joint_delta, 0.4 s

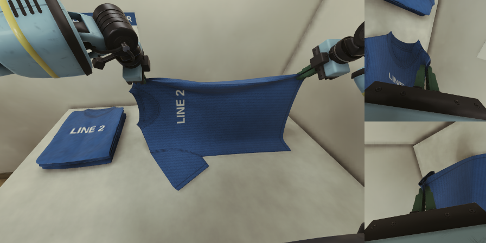R joints 94 54 -25 78 56 -93 97, 640 -516 293, 61 -2 -79, -79 4 -61, 4. L joints 139 22 -99 83 -103 72 -28, 670 92 293, 61 -3 -80, 79 -3 61, 6. Torso joints 399. Base. Head -6 43. Camera 199 -8 508, 73 -7 -68, -10 -99 0

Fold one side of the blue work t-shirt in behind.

R455457543471450481470496 L425492539470473519480502 T543 B500500500 E501500
